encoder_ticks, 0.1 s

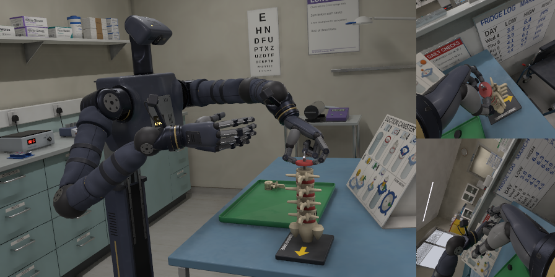R joints 16 41 2 115 -105 33 -101, 577 -237 353, 36 92 17, 93 -35 -9, 96, tips 15 -12 123, 21 106 124, 4 106 125, -13 107 122, -28 104 102. L joints 92 -6 -90 46 65 -58 73, 712 -135 219, 3 -34 -94, -99 -10 0, 26, tips 16 -19 107, 17 -74 108, 6 -45 62, -10 -43 56, -22 -42 51. Torso joints 741. Camera 1144 -1128 492, -58 79 -17, 81 58 -7
2226,2511,2075,3358,853,2425,902,96,15,-12,123,21,106,124,4,106,125,-13,107,122,-28,104,102,3091,1974,1027,2572,2789,1388,2874,26,16,-19,107,17,-74,108,6,-45,62,-10,-43,56,-22,-42,51,741

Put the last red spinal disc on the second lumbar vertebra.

2226,2511,2075,3359,853,2425,902,96,15,-12,123,21,106,124,4,106,125,-13,107,122,-28,104,102,3079,1977,1022,2579,2778,1396,2884,10,16,-21,107,17,-71,108,6,-45,62,-10,-44,56,-21,-41,51,741
